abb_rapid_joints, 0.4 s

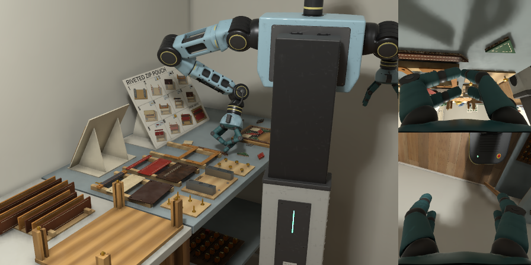R joints 29 85 -41 142 78 -86 -35, 304 -275 195, 0 0 -100, 0 100 0, 112, tips 19 -66 131, 19 66 131, -19 66 131, -19 -66 131. L joints 25 78 -87 134 -120 78 -39, 89 283 33, -52 10 -85, -19 -98 0, 0, tips 1 0 132, 19 -13 106, -19 -13 105, -19 13 105. Torso joints 841. Base. Camera -1571 -73 739, 90 25 -35, 27 -96 0
T_ROB_R: MoveAbsJ [29.2,85.5,-41.4,142.3,78.0,-85.8,-34.7], vmax, fine, tool0;
T_ROB_R: g_MoveTo 111.7;
T_ROB_R: Set_thumb [18.6,-65.9,131.1];
T_ROB_R: Set_index [18.6,65.8,131.2];
T_ROB_R: Set_middle [-18.6,65.8,131.2];
T_ROB_R: Set_ring [-18.6,-65.8,131.2];
T_ROB_L: MoveAbsJ [25.4,77.6,-87.4,133.6,-119.5,78.5,-38.8], vmax, fine, tool0;
T_ROB_L: g_MoveTo 0.0;
T_ROB_L: Set_thumb [1.1,-0.1,132.4];
T_ROB_L: Set_index [18.6,-12.8,105.7];
T_ROB_L: Set_middle [-18.6,-12.6,105.3];
T_ROB_L: Set_ring [-18.6,12.5,105.3];
Set_torso [840.8];
Set_base [0.0,0.0,0.0];

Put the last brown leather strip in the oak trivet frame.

T_ROB_R: Set_thumb [18.6,-65.8,131.2];
T_ROB_R: Set_index [18.6,65.7,131.2];
T_ROB_R: Set_middle [-18.6,65.7,131.2];
T_ROB_R: Set_ring [-18.6,-65.7,131.2];
T_ROB_L: MoveAbsJ [24.4,75.4,-88.1,130.3,-120.9,76.9,-39.3], vmax, fine, tool0;
T_ROB_L: Set_thumb [0.8,-0.1,132.2];
T_ROB_L: Set_index [18.6,-13.3,105.6];
T_ROB_L: Set_middle [-18.6,-12.6,105.6];
T_ROB_L: Set_ring [-18.6,12.6,105.6];
Set_base [0.1,-0.1,0.0];
